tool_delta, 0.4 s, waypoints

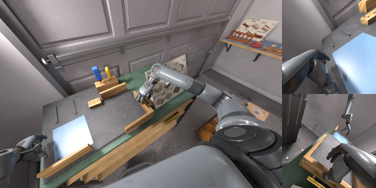R 31 513 397, 0 100 0, -81 0 -58, 40, tips 17 19 124, 26 75 125, 6 75 125, -15 75 121. L -527 570 122, -1 100 1, 65 1 -76, 90, tips 17 6 124, 28 -100 125, 6 -100 125, -17 -100 121. Base. Camera 634, 0 75 66, 100 0 0

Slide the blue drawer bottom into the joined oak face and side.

R500500500500500500499t500500500i500500500m500500500r500500500 L500501512500500499501t500500500i500500500m500500500r500500500 B500500500
